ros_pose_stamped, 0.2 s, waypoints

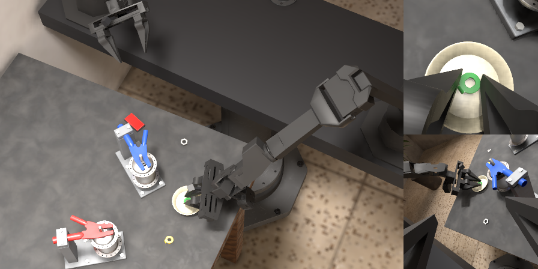R 290 -179 269, 53 68 -51, 57 -73 -37, 66. L 471 66 21, 24 -56 -80, -93 -38 -2, 19. Camera 1007 455 1591, -40 -25 -88, -48 88 -3
right_pose: {position: {x: 0.2902, y: -0.1793, z: 0.2688}, orientation: {x: -0.846, y: -0.196, z: -0.387, w: 0.311}}
right_gripper: {position: 0.0660}
left_pose: {position: {x: 0.4712, y: 0.0661, z: 0.0210}, orientation: {x: 0.785, y: -0.530, z: 0.269, w: 0.172}}
left_gripper: {position: 0.0187}

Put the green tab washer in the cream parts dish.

right_pose: {position: {x: 0.2902, y: -0.1794, z: 0.2688}, orientation: {x: -0.846, y: -0.196, z: -0.387, w: 0.311}}
left_pose: {position: {x: 0.4715, y: 0.0658, z: 0.0208}, orientation: {x: 0.785, y: -0.530, z: 0.270, w: 0.173}}
left_gripper: {position: 0.0142}
